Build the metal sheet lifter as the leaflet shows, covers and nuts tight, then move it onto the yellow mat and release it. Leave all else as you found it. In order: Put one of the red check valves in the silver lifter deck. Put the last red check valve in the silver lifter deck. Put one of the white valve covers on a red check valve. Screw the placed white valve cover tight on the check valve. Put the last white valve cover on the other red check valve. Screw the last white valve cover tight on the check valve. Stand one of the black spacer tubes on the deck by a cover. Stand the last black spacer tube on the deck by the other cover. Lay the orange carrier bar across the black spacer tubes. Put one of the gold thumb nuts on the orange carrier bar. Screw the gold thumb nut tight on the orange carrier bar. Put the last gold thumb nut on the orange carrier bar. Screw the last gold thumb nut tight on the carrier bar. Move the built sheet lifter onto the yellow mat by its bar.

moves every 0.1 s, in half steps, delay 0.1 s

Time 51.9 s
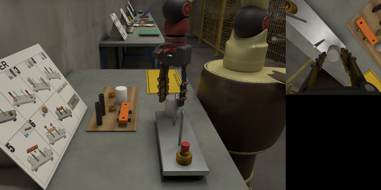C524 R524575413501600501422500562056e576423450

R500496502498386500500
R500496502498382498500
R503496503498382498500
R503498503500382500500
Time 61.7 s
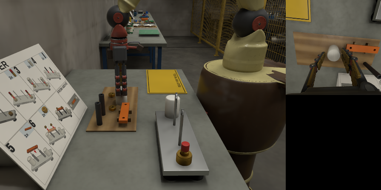C524 R476583456499600500513500401060e546435465

hold
R502496502
hold
hold
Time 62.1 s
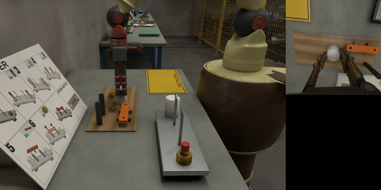C524 R476583455499600500513500401047e546435465

hold
R500496500500500500490
hold
hold
hold
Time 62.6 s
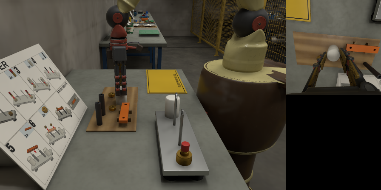C524 R476583455499600500513500401047e546435465

hold
hold
R502498502
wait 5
R502496500
hold
hold
hold
R504472499500498500500
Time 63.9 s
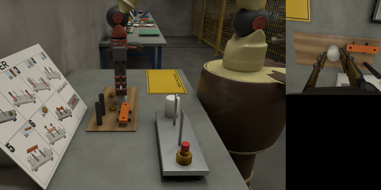C524 R476583455499600500513500401047e546435464

R507448494500492500500
R513422477500474500500
R523412456500452500500
R531412436500434500500
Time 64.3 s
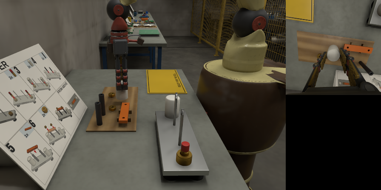C524 R478574453499600500522500402047e552431464

R538422424498420498500
R539430416498410498500
R542436413500406498500
R544442410500402498500
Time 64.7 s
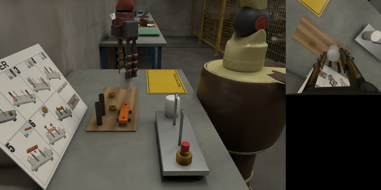C524 R485558438498600500570501428047e564423461

R545448408498400498500
R547454406497396497500
R546456404497394497500
R546460402498394498500
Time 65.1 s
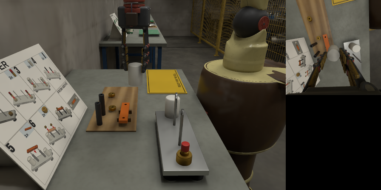C524 R494547419499600500600501493047e573420456

R548464403498394498500
R550470403498392498500
R550474401497390497500
R551480399497388497500
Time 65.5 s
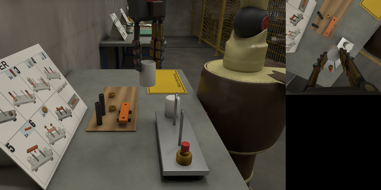C524 R504540398500600501576500564047e577419451

R551486397496388499500
R551496399496388499500
R550506401498390498500
R549524405498394498500
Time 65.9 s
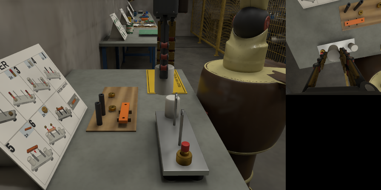C524 R514538376500600501506499600047e578420443

R544542410497402497500
R536566431497422497500
R525582456498448498500
R514578480496474501500
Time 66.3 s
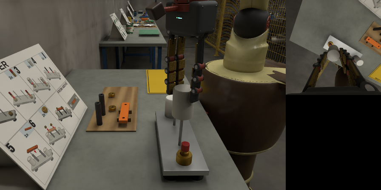C524 R523546358501600502441499581047e576426430

R505558497496490501500
R503528503
R501508504
hold
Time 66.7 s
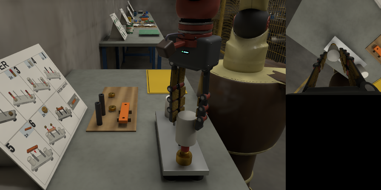C524 R525559355501600501431500573047e573430425

hold
hold
hold
R501496504
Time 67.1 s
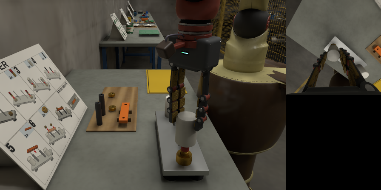C524 R524560355501600501431500573047e573430425

hold
hold
hold
R503514503
R503530505
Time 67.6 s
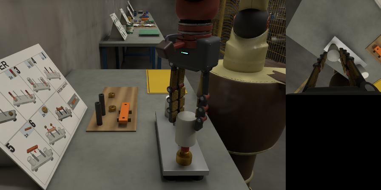C524 R524560355501600501432500573047e573430425

R503536505
R501528504
R503522503
R503516503
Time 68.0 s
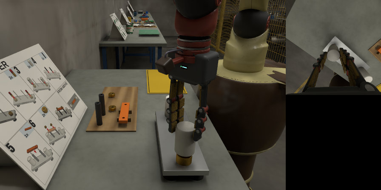C524 R525567355501600501431500573047e571433422

R501512504
R500510502
R500508502
hold
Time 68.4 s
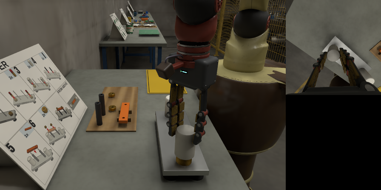C524 R525569355501600500431500573047e571434421

hold
R500500500
R500492500
hold
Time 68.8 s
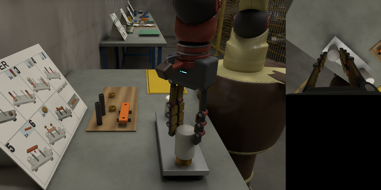C524 R525569355501600501431500573047e570434421

hold
R503498505
R503502503
R500506502
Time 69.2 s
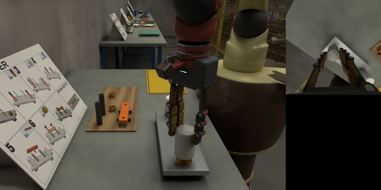C524 R525569355501600501431500573047e571434421

R500504502
R500502502
hold
hold
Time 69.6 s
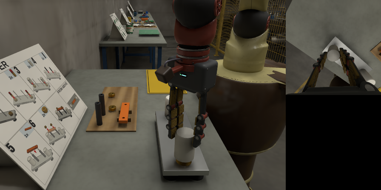C524 R525571355501600501431500573047e570434421

R501508504
R501516504500508500500
R502514502500546500500
R502504502500588502500
R500500502500610502500
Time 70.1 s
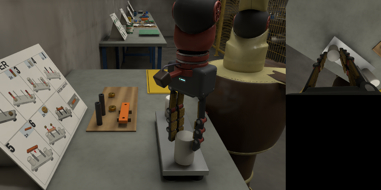C524 R525573355501600501442500581047e570436420

R500500502502616502500
R500500500502616502500
R500500500502616502500
R500500500502616500500
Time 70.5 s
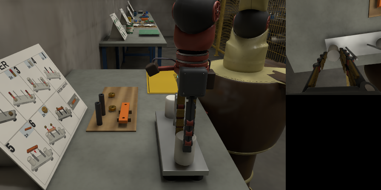C524 R525573355501600499519501598047e570436420

R500500500502616500500
R500500500502616500500
R500500500502616500500
R500500500502614500500
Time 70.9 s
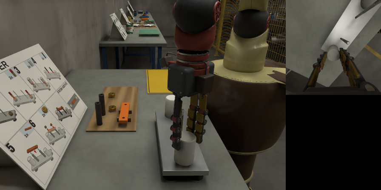C524 R525573355500600499586501551047e570435420

R500500500502614500500
R500500500500616500500
R500500500500616500500
R500500500500616500500
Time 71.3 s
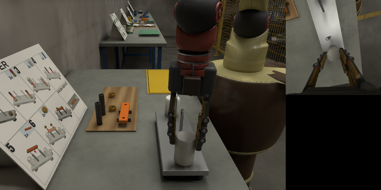C524 R525573355499600499596500471047e570435420

R498500500500616500500
R498500500500616502500
R498500500500616502500
R500500500500616502500
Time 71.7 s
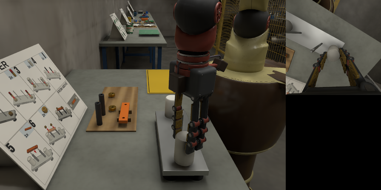C524 R525574355500600500542500409047e570436420

R500500500500616502500
R500500500500614502500
R500500500500614502500
R500500500500616502500
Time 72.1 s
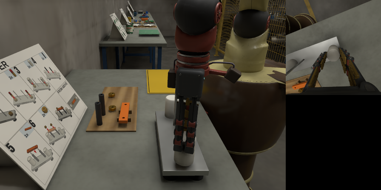C524 R525574355500600500461500408047e570436420

R498500500502616502500
R500500500502616502500
R500500502500616502500
R500500502500616502500
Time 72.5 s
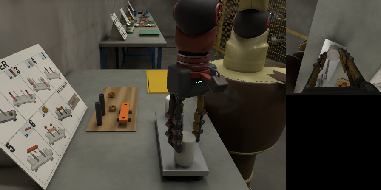C524 R525574355500600501405500467047e569436419

R500500500500608502514
R500500502500568502510
R498498502500526502500
hold
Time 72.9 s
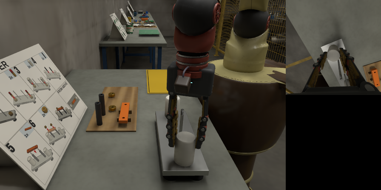C524 R525574355501600500407501536047e569436419

R500496502
hold
R503496503500492500500
R503496503500452500500
